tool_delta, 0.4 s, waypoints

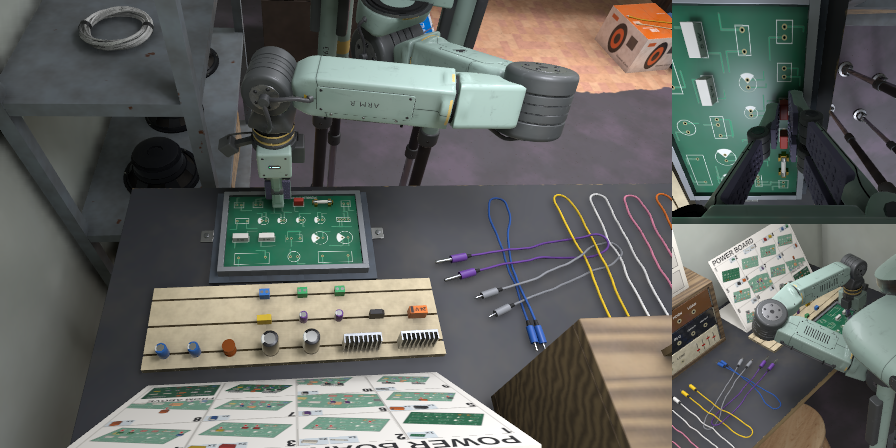R -61 649 531, 1 100 1, -7 -1 100, 8. Base. Camera 694, 5 81 59, 100 -6 0

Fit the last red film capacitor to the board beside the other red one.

R500500500500500500512 B500500500
